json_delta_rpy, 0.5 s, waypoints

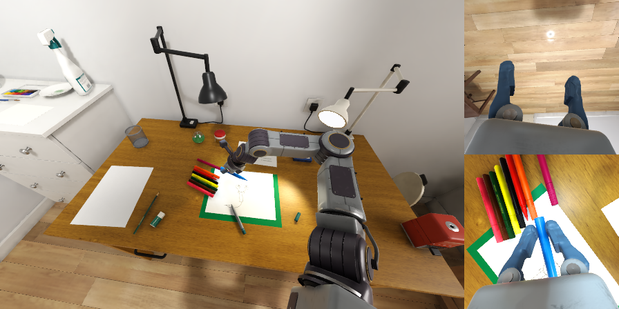R 422 -395 824, 52 -1 -85, -3 -100 0, 11. L 349 178 976, 3 -5 -100, -100 -6 -3, 72. Base. Head -60 49. Camera 199 -68 1367, 33 -57 -75, -87 -50 0

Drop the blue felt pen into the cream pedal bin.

{"right": {"position": {"x": -1.0, "y": -0.4, "z": -0.2}, "grip": 0.01}, "left": {"position": {"x": -0.9, "y": -0.3, "z": -0.3}}, "base": {"forward": -47.8, "left": -25.7, "turn_left": 1.0}}
